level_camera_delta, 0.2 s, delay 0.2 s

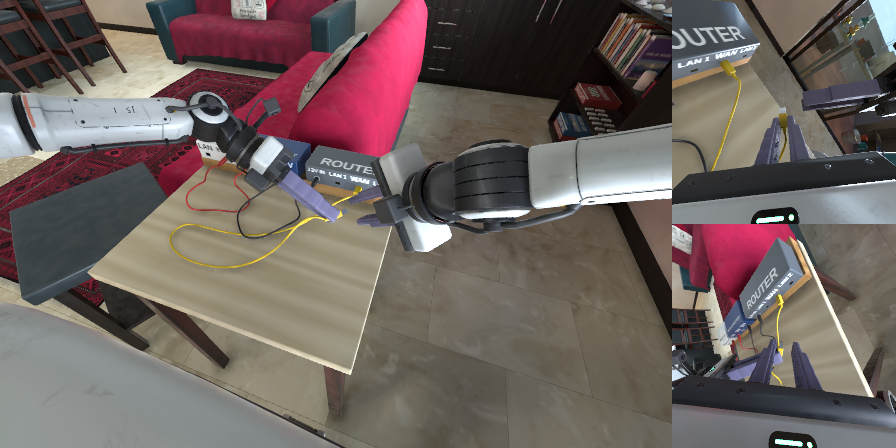R 45 349 345, -37 72 59, 39 69 -61, 29. L -13 378 361, 75 62 -24, 39 -71 -59, 14. Base. Camera 483, 0 75 66, 100 0 0

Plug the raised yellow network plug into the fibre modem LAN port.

R545480468480500487500 L451502527507491513486 B500500500
